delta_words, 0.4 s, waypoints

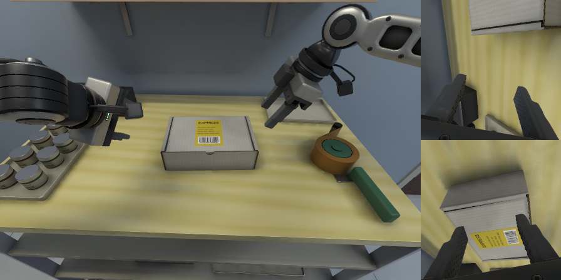R 143 253 388, -39 90 16, -5 15 -99, 60. L -190 252 352, 9 69 71, -29 71 -65, 60. Base. Head 0 41. Camera 409, 0 66 75, 100 0 0

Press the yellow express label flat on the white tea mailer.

R right 9 up 2 tipaway 1 tipleft 2 L right 0 tipaway 0 B500500500
